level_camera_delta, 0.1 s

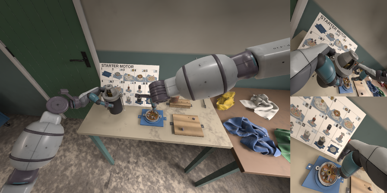R 63 520 457, 1 100 -1, 18 1 98, 13, tips 21 35 153, 23 81 155, 9 55 93. L -186 431 440, 95 30 -6, -4 -8 -100, 77, tips 13 -11 153, 32 -106 155, 8 -110 155. Base. Camera 611, 0 69 73, 100 0 0

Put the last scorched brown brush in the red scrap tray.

R491514499501500500501t500500500i500499500m500500500 L499496499500500500486t512454492i499524498m500526495 B500500500
